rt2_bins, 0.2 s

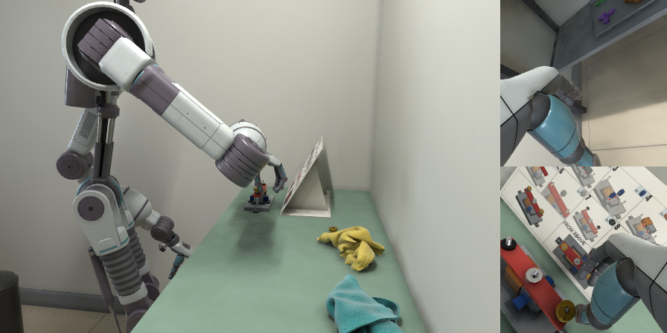R 535 129 875, -1 0 -100, 100 5 -1, 41, tips 17 29 152, 34 91 154, 9 91 154. L 217 303 445, -6 16 -99, -100 -1 6, 119, tips 22 14 152, 30 -130 154, 6 -130 154. Camera 182 -1447 1281, 17 97 -20, 98 -18 0

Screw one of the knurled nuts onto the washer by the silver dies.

0 128 128 128 128 128 128 148 129 126 128 128 128 128 128 128 128 128 128 128 128 128 128 0 128 128 128 128 128 128 128 128 128
